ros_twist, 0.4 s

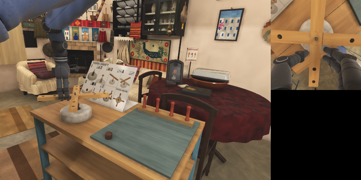R 512 210 135, 2 -1 -100, -49 -87 0, 46, tips 0 -35 176, 15 33 178, -15 33 178. Base. Camera 188 -628 446, 69 66 -31, 70 -71 5

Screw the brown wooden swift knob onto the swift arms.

twist: {linear: {x: 0.004, y: -0.025, z: 0.071}, angular: {x: 0.00, y: 0.00, z: 0.07}}
gripper: {position: 0.041}
thumb: {thumb_x: 0.000, thumb_y: 0.003, thumb_z: 0.000}
index: {index_x: 0.000, index_y: -0.003, index_z: 0.000}
middle: {middle_x: 0.000, middle_y: -0.003, middle_z: 0.000}
cmd_vel: {linear: {x: 0.000, y: 0.000}, angular: {z: 0.000}}
